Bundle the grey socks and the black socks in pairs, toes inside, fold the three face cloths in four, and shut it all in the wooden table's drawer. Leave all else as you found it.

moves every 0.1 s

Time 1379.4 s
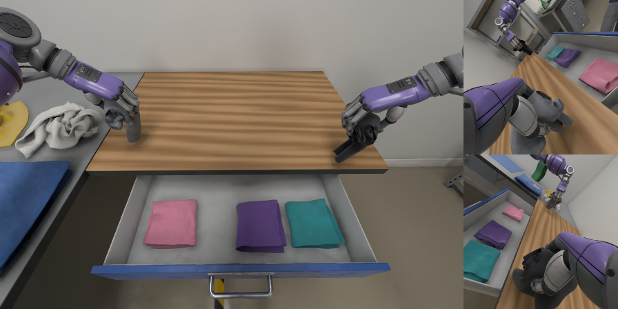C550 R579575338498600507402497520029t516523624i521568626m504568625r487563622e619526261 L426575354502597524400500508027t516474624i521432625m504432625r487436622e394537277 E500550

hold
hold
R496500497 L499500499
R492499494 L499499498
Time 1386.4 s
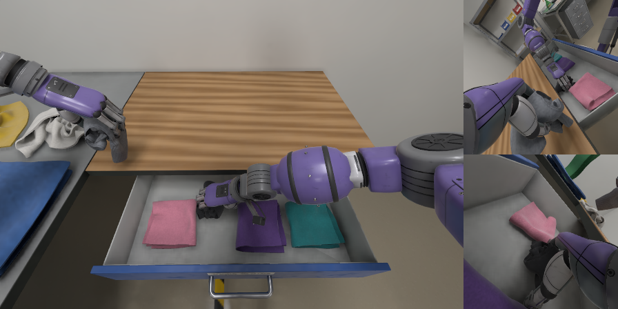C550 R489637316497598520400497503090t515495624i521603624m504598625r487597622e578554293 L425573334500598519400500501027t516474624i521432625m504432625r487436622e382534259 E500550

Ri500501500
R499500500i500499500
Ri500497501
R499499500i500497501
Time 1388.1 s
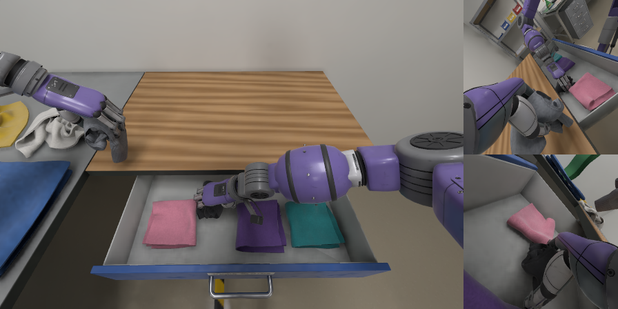C550 R488636316497598521400497503088t515495624i521599625m504598625r487598622e577553294 L425573334500598519400500501027t516474624i521432625m504432625r487436622e382534259 E500550

hold
R498496499t500495500i500504500m500505500r500505500
R496492498t500494499i500505499m500506500r500506500
R494487497r500505500
R493484495i500502500
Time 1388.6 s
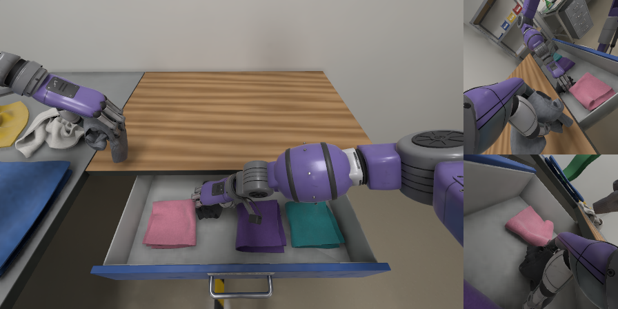C550 R487632315497598520400497503096t515490623i521603624m504604625r487604622e577552294 L425573334500598519400500501027t516474624i521432625m504432625r487436622e382534259 E500550

R494480494
R496478493
R499476492499501502500
R503476490497502503500
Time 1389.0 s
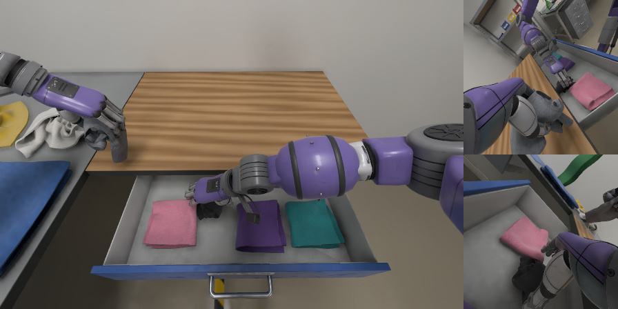C550 R485623312496598520400495503096t515489623i521604625m504604625r487605622e580550294 L425573334501598519400500501027t516474624i521432625m504432625r487436622e382534259 E500550

R507477490497503504500
R509479491497503504500
R510481494498503503500
R511483498498503503500e515488495
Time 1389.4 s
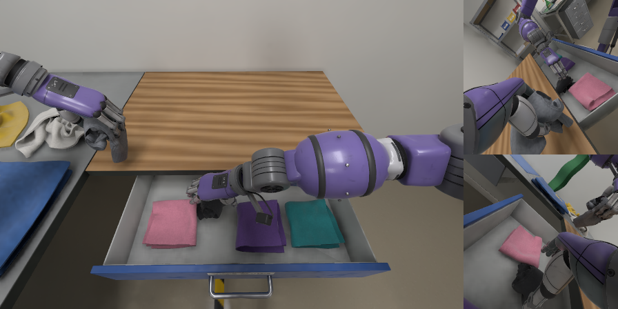C550 R488613309492598517401490508096t515489623i521604625m504604625r487605622e587546291 L425573334501598519400500501027t516474624i521432625m504432625r487436622e381534259 E500550

R514484499498503503500
R516485499498503503500
R519486499499503503500 L501499500
R521487499499503503500
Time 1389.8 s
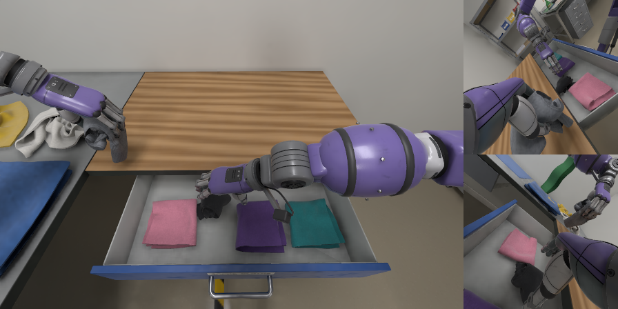C550 R495608307488598515402486515096t515489623i521604625m504604625r487605622e595544284 L425575334501598519400500503027t516474624i521432625m504432625r487436622e380536260 E500550

R522488500499503503500
R524488500499502503500
R525489499498502503500
R526489499498503503500
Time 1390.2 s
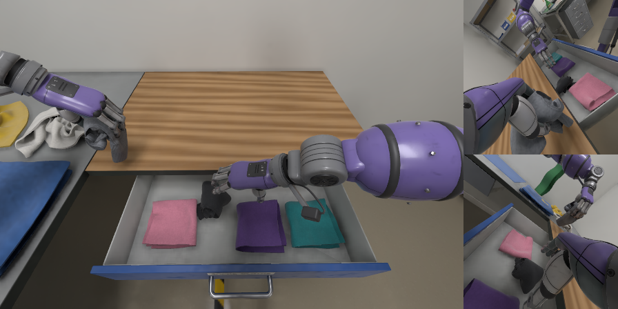C550 R505603306484598514404481519096t515489623i521604625m504604625r487605622e604538276 L425575334501598519400500503027t516474624i521432625m504432625r487436622e380536260 E500550

R525490500499503502500
R526491500499503502500
R525492500498503503500e518486478
R525492500498504503500e515488478
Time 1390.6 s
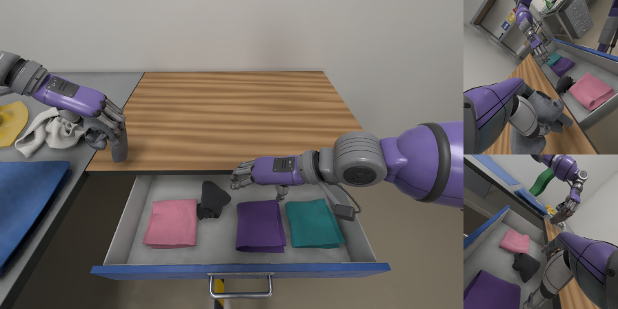C550 R516599306480597513406477524096t515489623i521604625m504604625r487605622e612533266 L425575334501598519400500503027t516474624i521432625m504432625r487436622e380536260 E500550

R524493500499504503500
R524494500499504503500
R524494500500504503500
R524494501500505503500
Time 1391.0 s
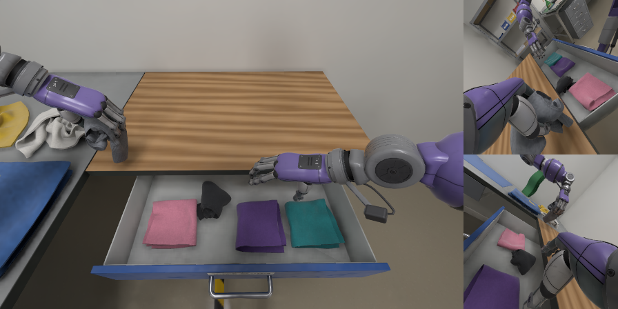C550 R527594308476596514408473528096t515489623i521604625m504604625r487605622e620529258 L425573334501598519400500501027t516474624i521432625m504432625r487436622e382534259 E500550

R525495501499505503500
R525495501499505503500
R525495500500505503500
R525495501500504503500
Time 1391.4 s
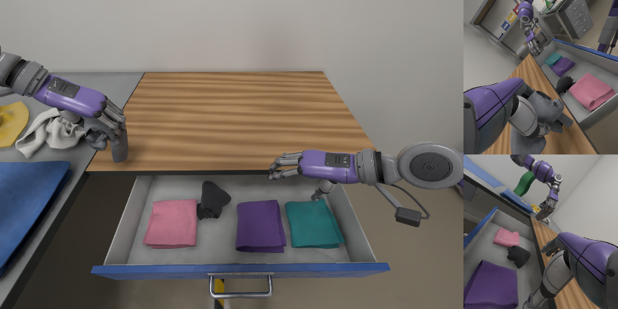C550 R538591308472595515412469535096t515489623i521604625m504604625r487605622e624529247 L425573334501598519400500501027t516474624i521432625m504432625r487436622e382534259 E500550

R525496501500504503500
R525497501500505503500
R524498501499505503500
R521498501499504503500
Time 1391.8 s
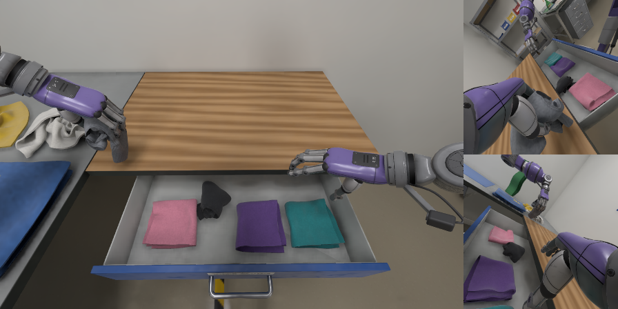C550 R549590308469594517416465542096t515489623i521604625m504604625r487605622e626529237 L425573334501598519400500501027t516474624i521432625m504432625r487436622e382534259 E500550

R516499501500503502500
R511499501500502501500
R506500501
hold
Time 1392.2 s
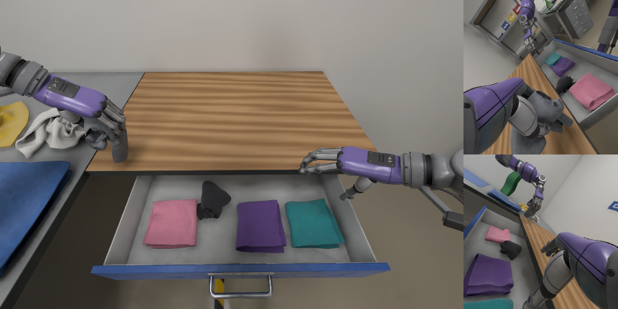C550 R554589309468593518418463544096t515489623i521604625m504604625r487605622e626528234 L425573334500598519400500501027t516474624i521432625m504432625r487436622e382534259 E500550

hold
hold
L502500496
L504501491
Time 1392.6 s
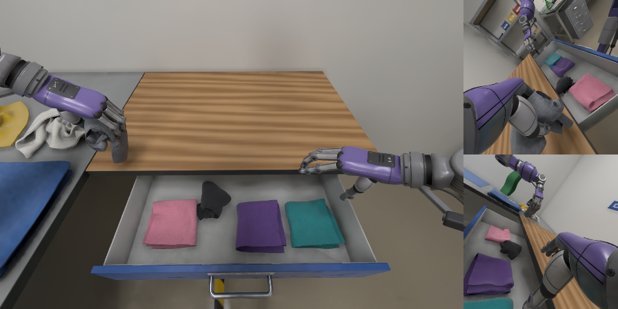C550 R554589309468593518418463544096t515489623i521604625m504604625r487605622e626528234 L426573333500598519400500501027t516474624i521432625m504432625r487436622e381534259 E500550

L506501485499500499500
L508502482498500498500
L511503480498500498500
L512503478498500498500
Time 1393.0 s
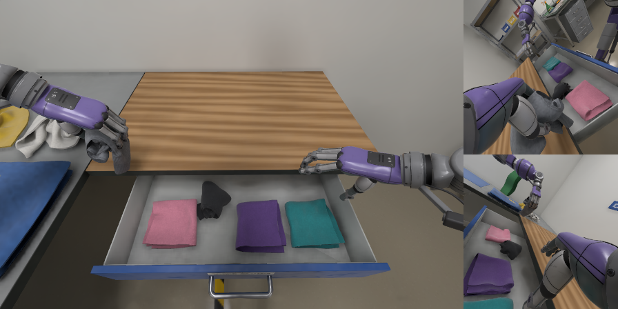C550 R554589309468593518418463544096t515489623i521604625m504604625r487605622e626528234 L430574325503599517400502501027t516474624i521432625m504432625r487436622e379533253 E500550

L513503478498500497500
L514504479498500497500
L514505481498500498500
L514505482498500498500
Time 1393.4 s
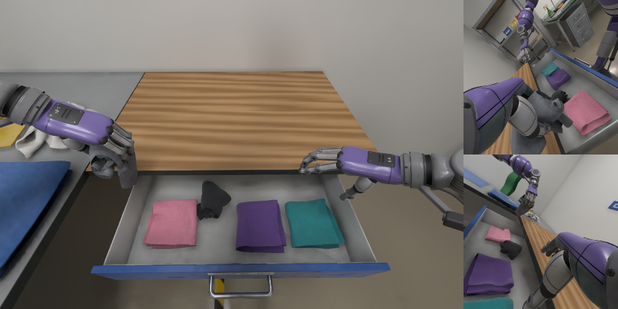C550 R554589309468593518418463544096t515489623i521604625m504604625r487605622e626528234 L436576316506599514400506501027t516474624i521432625m504432625r487436622e377532248 E500550

L515506483497500497500
L516506484498501497500
L516506486498501497500
L516506488498500498500
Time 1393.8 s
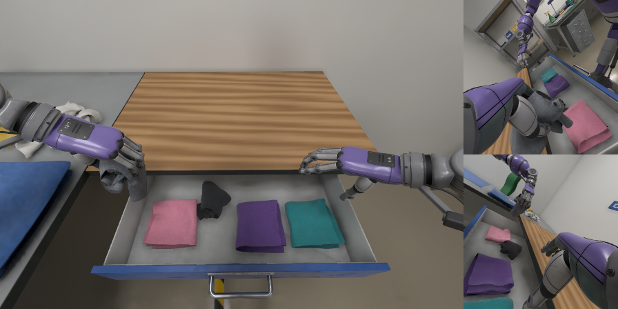C550 R554589309468593518418463544096t515489623i521604625m504604625r487605622e626528234 L443579309510599511400510501027t516474624i521432625m504432625r487436622e376532245 E500550

L517507489498500498500
L519508490
L520508492
L521509492499500499500
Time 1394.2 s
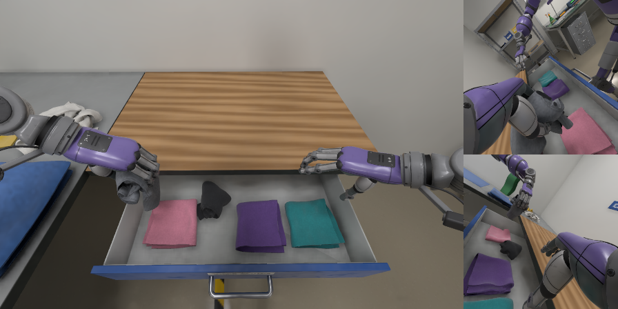C550 R554589309468593518418463544096t515489623i521604625m504604625r487605622e626528234 L452582305511599510401511501027t516474624i521432625m504432625r487436622e377534246 E500550

L522510492
L522511493499500499500
L522512494
L522512493500500499500e504506510
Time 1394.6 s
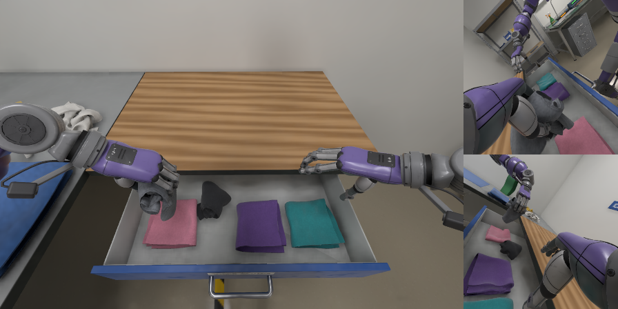C550 R554589309468593518418463544096t515489623i521604625m504604625r487605622e626528234 L462587302512599508401512501027t516474624i521432625m504432625r487436622e378538250 E500550

L520512493499500498500
L519512493
L518514492
L517515492
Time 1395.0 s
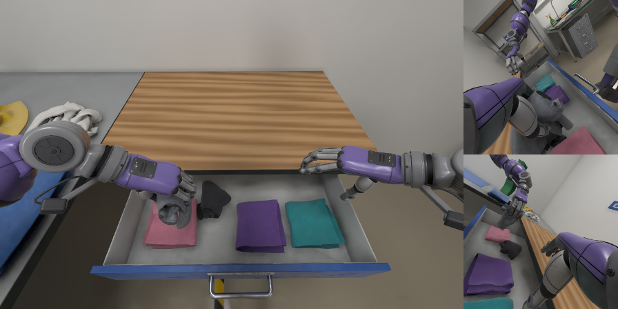C550 R553591307468593518419463546096t515489623i521604625m504604625r487605622e624530229 L469595298514599507401514503027t516474624i521432625m504432625r487436622e379543255 E500550

L516516492500500501500
L516517491
L514518490500501501500
L513519490500500501500
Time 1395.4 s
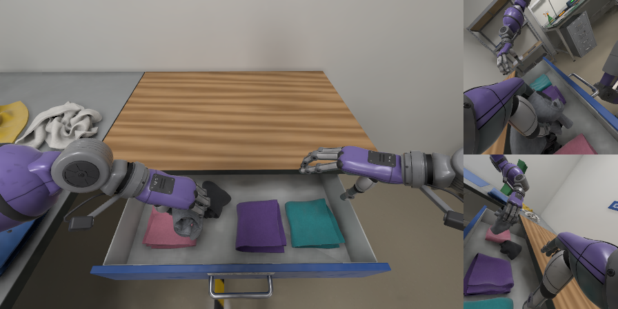C550 R553591307468593518419463546096t515489623i521604625m504604625r487605622e624530229 L476602294512599507401512503027t516474624i521432625m504432625r487436622e382548258 E500550

L510520489500500501500
L508520489501500502500
L506521487
L503520486501500502500
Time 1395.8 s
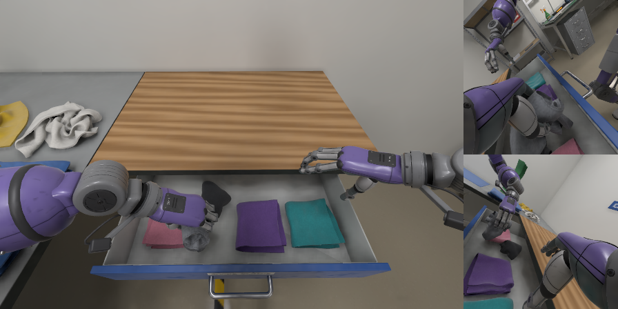C550 R553591307468593518419463546096t515489623i521604625m504604625r487605622e624530229 L479612289510599507401510503027t516474624i521432625m504432625r487436622e384553259 E500550

L502521487501500502500
L504521489501500502500e503508499
L508519492e507510504
R500500500 L513517496
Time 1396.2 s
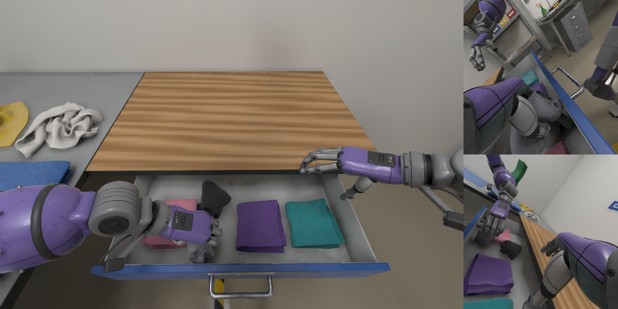C550 R554589309468593517418463544096t515489623i521604625m504604625r487605622e626528233 L482619285507599508400507501027t516474624i521432625m504432625r487436622e387555258 E500550

L516517498
L516518498501500501500
L513520497501500502500
L510522497501500503500
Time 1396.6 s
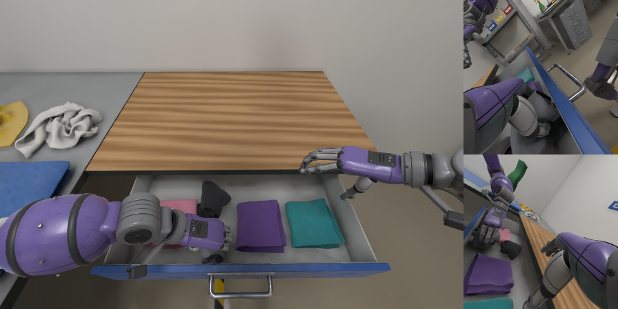C550 R553591306468593518419463546096t515489623i521604625m504604625r487605622e624530229 L488629283505599509400505503027t516474624i521432625m504432625r487436622e391565261 E500550

L505521499502500503500
L501519500502500503500
L500514500502500503500
L500511500
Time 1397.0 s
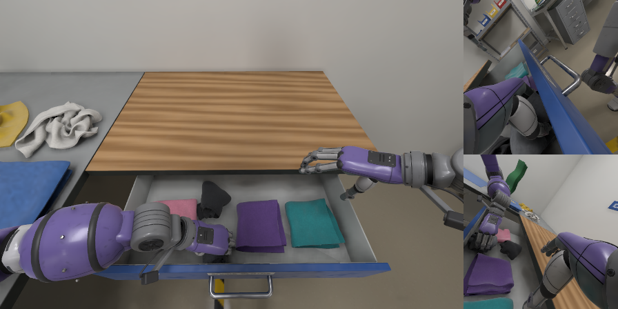C550 R553591307468593518419463546096t515489623i521604625m504604625r487605622e624530230 L488636283501599512400501503027t516474624i521432625m504432625r487436622e395570261 E500550

L500506500
hold
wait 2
L499501500500500501500
L499502501t499508502i500493502m500492502r500492501
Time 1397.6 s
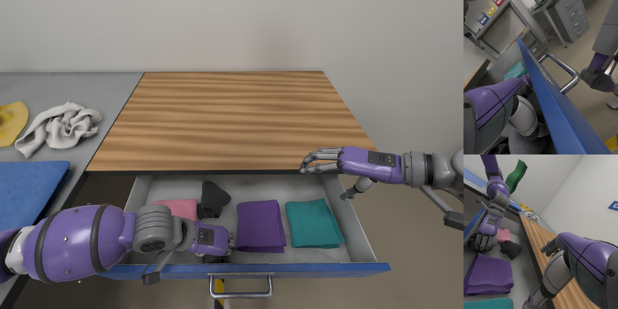C550 R553591307468593518419463546096t515489623i521604625m504604625r487605622e624530230 L488638283500599512400500503027t515474624i521431625m504432625r487436622e395571261 E500550

L500502502t499522502i500479502m500480502r500480502
L500501502t500530500i500473500m500475501r500467500
Lt500524498i500477498m500480499
L499500501t500513498m500486498r500483497
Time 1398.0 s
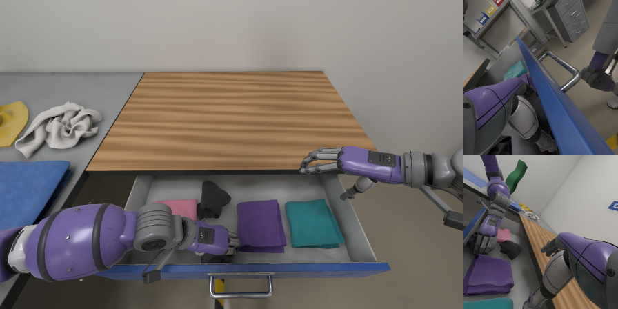C550 R553591306468593518419463546096t515489623i521604625m504604625r487605622e624530229 L488638284500599512400500503086t515504625i521402626m504405626r487403623e395571261 E500550

hold
Lr500497499
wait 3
L499499500
hold
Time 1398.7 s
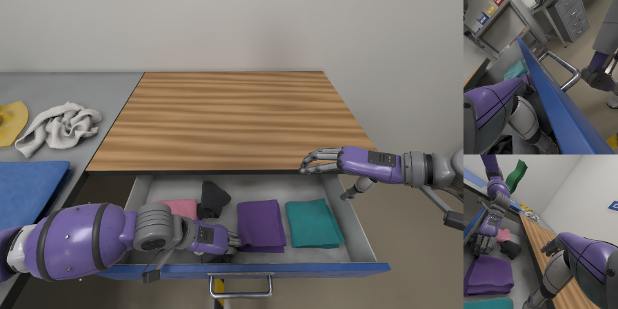C550 R553591307468593518419463546096t515489623i521604625m504604625r487605622e624530230 L488638284500599512400500503092t515507624i521400625m504400625r487399621e395570261 E500550

L500499500
L500498500
hold
L499499501
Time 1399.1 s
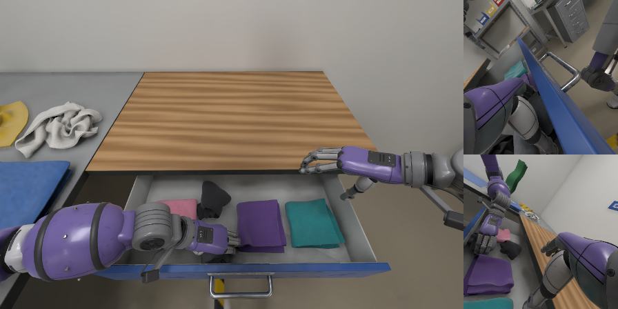C550 R553591307468593518419463546096t515489623i521604625m504604625r487605622e624530230 L488637284500599512400500503092t515507624i521400625m504400625r487399621e395570261 E500550

L499499501
L500499500
L500498500
hold
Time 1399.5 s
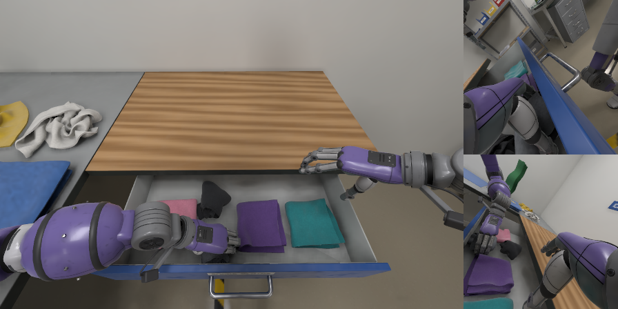C550 R553591307468593518419463546096t515489623i521604625m504604625r487605622e624530230 L487637284500599512400500503092t515507624i521400625m504400625r487399621e395570261 E500550

L499499500
hold
hold
hold
L500496500
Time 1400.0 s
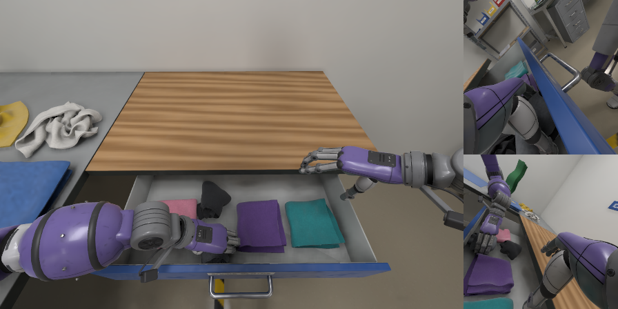C550 R553591307468593518419463546096t515489623i521604625m504604625r487605622e624530230 L487637284500599512400500503092t515507624i521400625m504400625r487399621e394570261 E500550

L500491500
L500485501
L500481501500500499500
L499478502499500498500
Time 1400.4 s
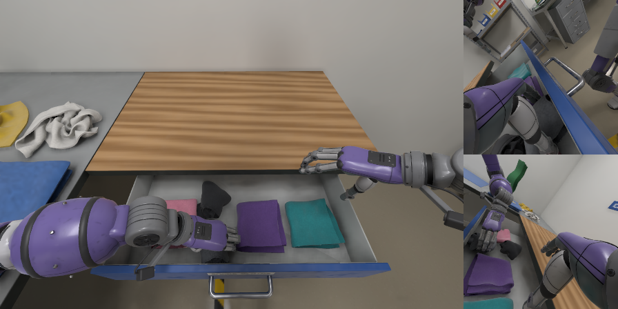C550 R553591307468593518419463546096t515489623i521604625m504604625r487605622e624530230 L487631284501599512400500503092t515507624i521400625m504400625r487399621e393567262 E500550

L498475503498500496500
L497475504497500495500
L496476505497499495500
L493479506498498495500
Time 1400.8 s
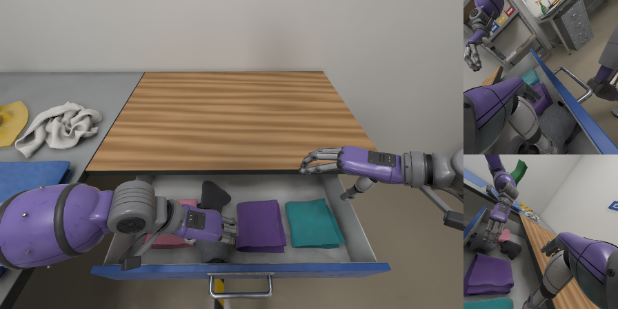C550 R553591307468593518419463546096t515489623i521604625m504604625r487605622e624530230 L486620286507599509400507503092t515507624i521400625m504400625r487399621e389561262 E500550

L490481507499497496500
L487481508499496496500
L484482509499496496500
L482484509499496496500
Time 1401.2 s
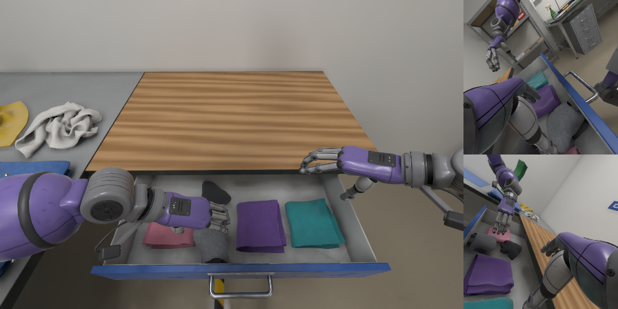C550 R553591307468593518419463546096t515489623i521604625m504604625r487605622e624530230 L481611289513599508401513497092t515507624i521399625m504400625r487399621e384555258 E500550

L480484510499495496500
L479485510499495495500
L478486510499496495500
L479487509500496495500
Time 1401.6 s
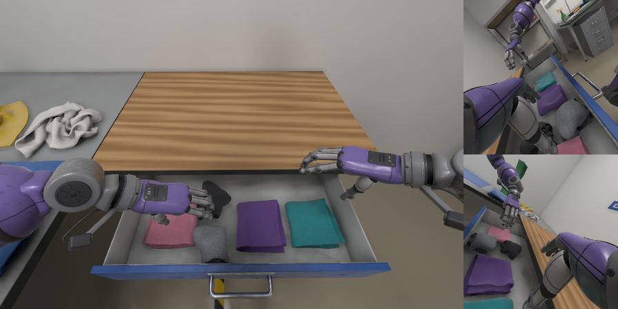C550 R553591307468593518419463546096t515489623i521604625m504604625r487605622e624530230 L472605294519598507402520490092t515507624i521399625m504400625r487399621e379547251 E500550

L479488509500494495500
L480489509499494495500
L479489509499494494500
L479491508500494494500
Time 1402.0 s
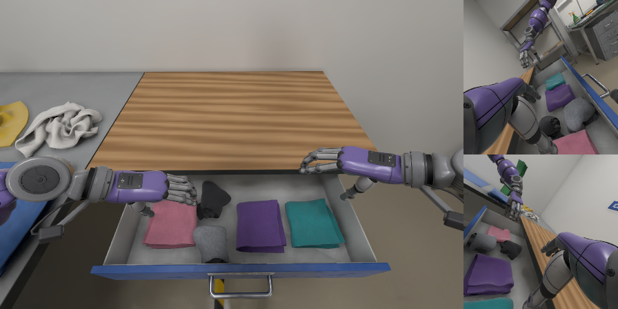C550 R553591307468593518419463546096t515489623i521604625m504604625r487605622e624530230 L463599298527596509406528482092t515507624i521399625m504400625r487399621e375540244 E500550

L478492508500494495500
L478492508500494495500
L481493507500494495500
L485495506500496496500
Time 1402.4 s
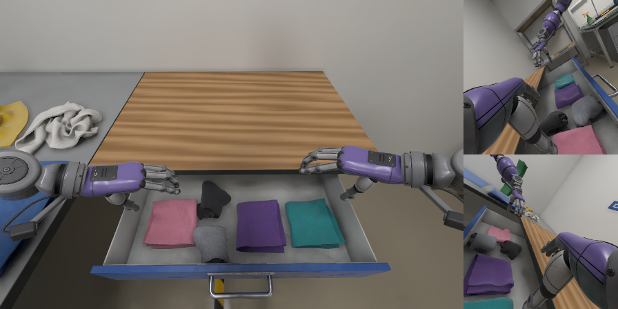C550 R553591307468593518419463546096t515489623i521604625m504604625r487605622e624530230 L454596301533594512410535473092t515507624i521399625m504400625r487399621e373535238 E500550

L489497504499497497500
L494499502
hold
hold
hold
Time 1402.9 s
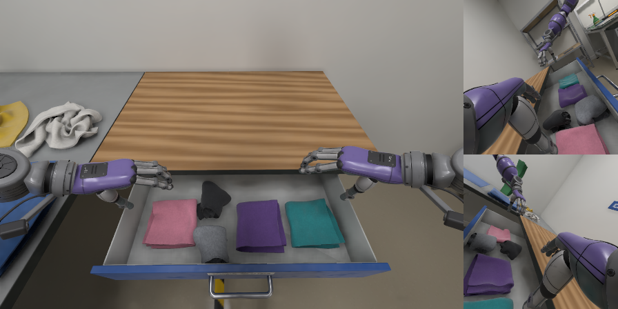C550 R553591307468593518419463546096t515489623i521604625m504604625r487605622e624530230 L452595303536593512412537471092t515507624i521399625m504400625r487399621e373533236 E500550

hold
hold
L501500499
hold
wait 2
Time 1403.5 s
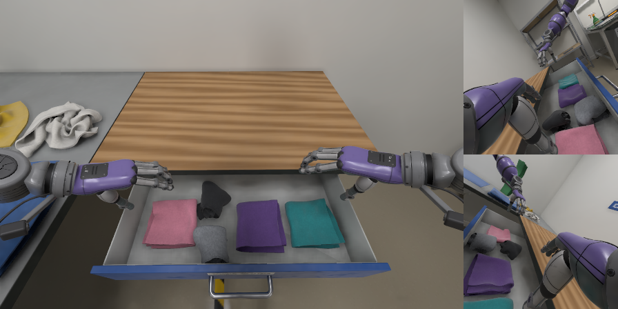C550 R553591307468593518419463546096t515489623i521604625m504604625r487605622e624530230 L452595302536593512412537471092t515507624i521399625m504400625r487399621e373533236 E500550

R500498500 L500498500
R500492500e500493499 L500493500501500500500e500494499
R500485500e500485499 L500485501e500488498
R500478501501500500500e500480499 L499478501e500483498
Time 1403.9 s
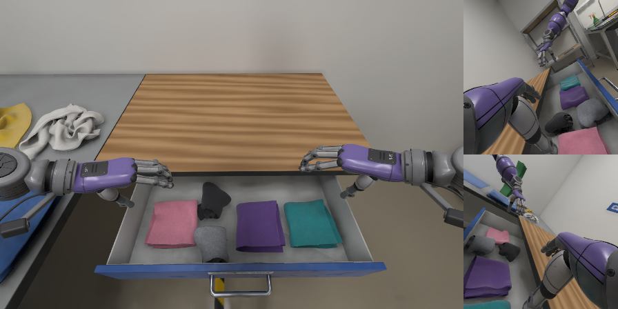C550 R556592304468593518418463544096t515489623i521604625m504604625r487605622e628533228 L454596298535593513413538469092t515507624i521399625m504400625r487399621e377536230 E500550

R500473501e500479498 L500473501e500481497
R500474500e500480498 L500474500e500483497
R500478500e500481499 L500478500e501485497
R500480500e500481499 L500480500501500500500e501485498
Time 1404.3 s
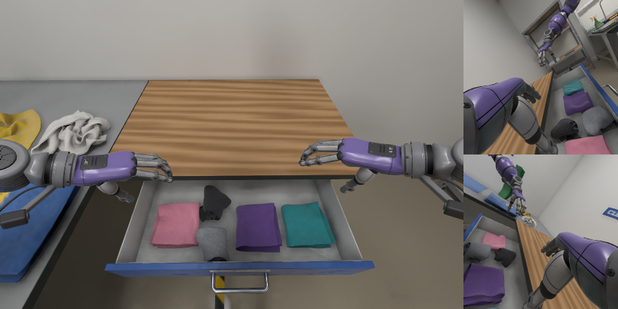C550 R554592307468593518418463544096t515489623i521604625m504604625r487605622e627535230 L453596300535593513413538469092t515507624i521399625m504400625r487399621e375540230 E500550

R500481500e500481499 L500481500e501486498
R500482500e499482499 L500481500e501487498
R500484500e499483499 L500484500e501489498
R500483500e499483499 L500484500e502489498
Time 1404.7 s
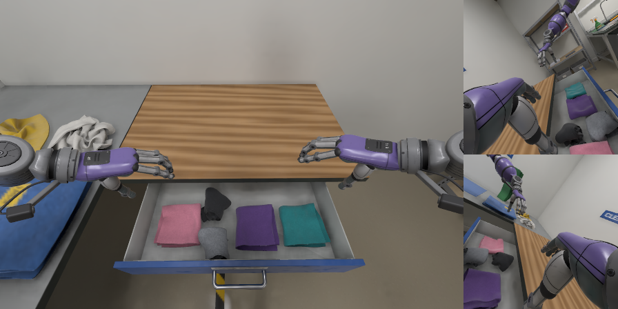C550 R552586315468593519418463544096t515489623i521604625m504604625r487605622e625529237 L451590309535592514413538470092t515507624i521399625m504400625r487399621e373536238 E500550

R500484500e499484499 L500485500e502491497
R500486500e499486499 L500485500e502493497
R500487500e499488499 L500486500e503495497
R500491499e498491499 L500490499499500500500e504499496
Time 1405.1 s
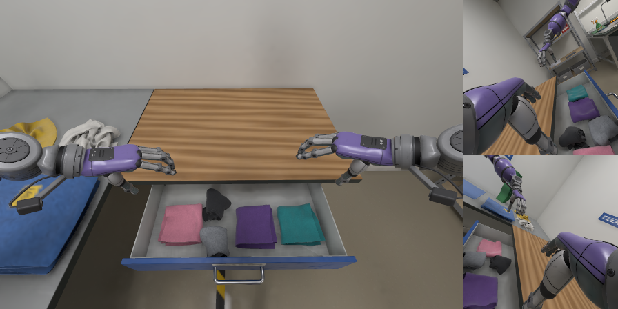C550 R556591314468593518418463544096t515489623i521604625m504604625r487605622e629534237 L455595308535592514413538469092t515507624i521399625m504400625r487399621e379544235 E500550

R500498499499500500500e498498498 L500498499e505505496
R500502499e498507497 L500502499499500500500e504505498
hold
hold
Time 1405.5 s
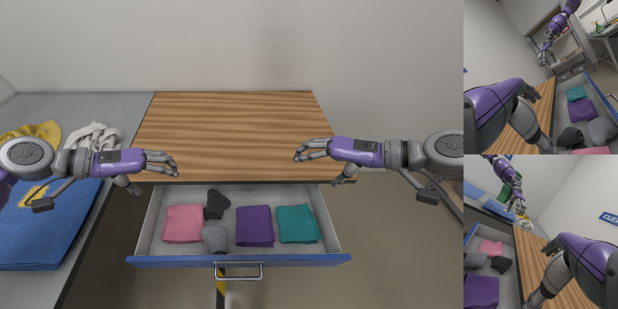C550 R551597315468593517418463544096t515489623i521604625m504604625r487605622e622541237 L450601309536593512413538469092t515507624i521399625m504400625r487399621e375551236 E500550

hold
hold
hold
Re500504498
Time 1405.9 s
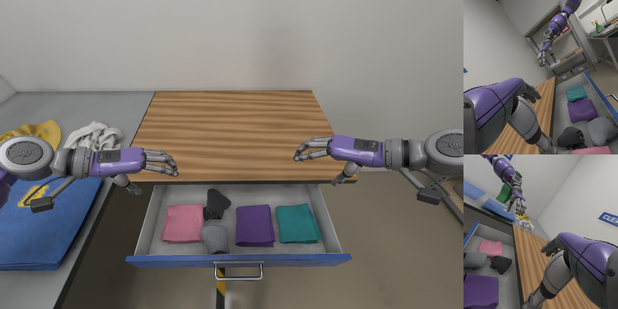C550 R551597315468593518418463544096t515489623i521604625m504604625r487605622e622540237 L450601309536593512413538469092t515507624i521399625m504400625r487399621e374551236 E500550

hold
Re499508498
hold
Re499510496
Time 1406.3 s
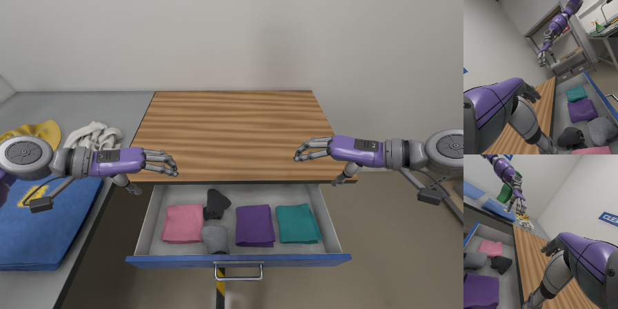C550 R551596315468593518418463544096t515489623i521604625m504604625r487605622e622543236 L450600309536593512413538469092t515507624i521399625m504400625r487399621e374551236 E500550

Re498513496
Re498513496
Rt500503501i500499500m500498500r500499500e497514496
R499502500500502500500t500509501i500495501m500494500r500495500
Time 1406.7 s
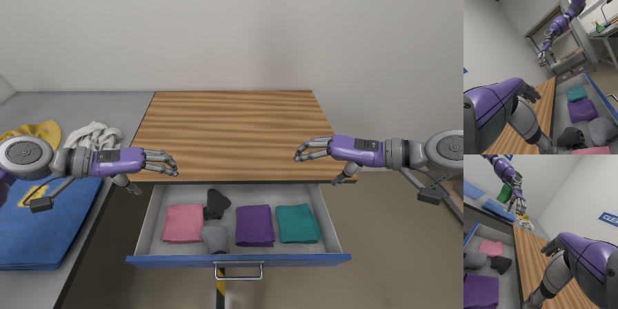C550 R551597315468593518418463545096t515491624i521602626m504603625r487604622e621549234 L450600309536593513413538469092t515507624i521399625m504400625r487399621e374551236 E500550

R498506499500503501500
R496511498500505501500t500506500i500500499m500494500r500495500
R494514497500508500500t500505500m500494500r500495500
R494517496501510500500t500506500m500494500r500495500
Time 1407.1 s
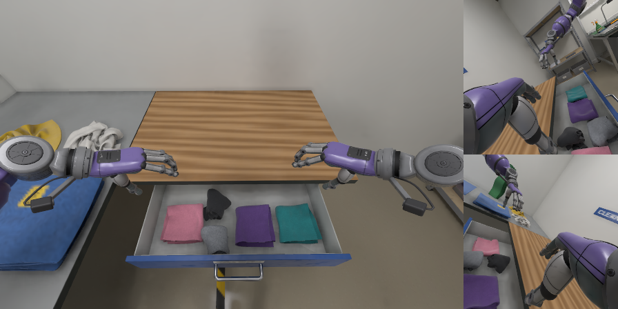C550 R549602314469593521423463552079t515500624i520595627m504595625r487597622e621549233 L450601309536593512413538469092t515507624i521399625m504400625r487399621e374551236 E500550

R493519494501510500500t500506500m500494500r500495500
R494519493501510500500t500506500m500495500r500495500
R494517493501510501500t500505500i501508498m500495500r500495500
R493516491500509501500t500505500m500495500r500495500e498513490
